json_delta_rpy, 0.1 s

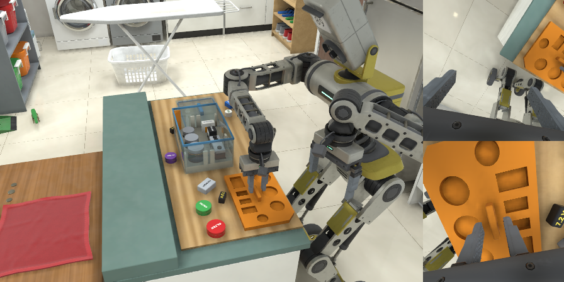R 399 80 57, 0 0 -100, 99 -15 0, 31. L 331 318 250, 0 0 -100, 16 -99 0, 110. Base. Camera 864 890 871, -30 -77 -56, -93 37 -2

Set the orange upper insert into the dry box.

{"right": {"position": {"x": 0.4, "y": -0.6, "z": -7.1}, "rotation": {"roll": -0.1, "pitch": 0.1, "yaw": -0.5}, "grip": 0.00}}
